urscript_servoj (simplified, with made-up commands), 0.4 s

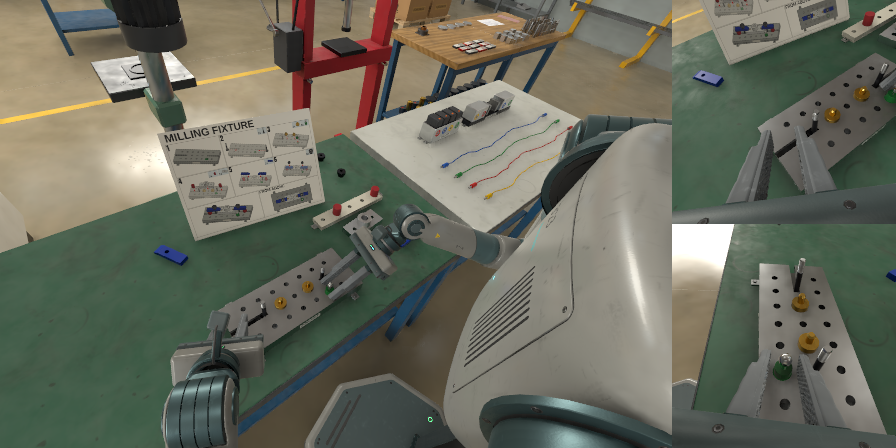R joints -17 27 -13 132 -132 64 -34, 386 -109 911, 38 66 -65, 87 -50 0, 34. L joints 5 33 -25 136 -141 73 -1, 479 113 992, 48 -54 -69, -75 -66 0, 28. Torso joints 875. Camera 220 255 1603, 29 -60 -75, -84 -54 10
right: servoj([-0.2931, 0.4649, -0.2284, 2.2999, -2.2962, 1.1232, -0.6012])
right: rq_move(188)
left: servoj([0.0861, 0.5839, -0.4343, 2.3692, -2.4649, 1.2698, -0.0195])
left: rq_move(199)
set_torso([0.875])

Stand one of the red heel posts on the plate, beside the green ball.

right: servoj([-0.2448, 0.5051, -0.1559, 2.4618, -2.2712, 1.2615, -0.4311])
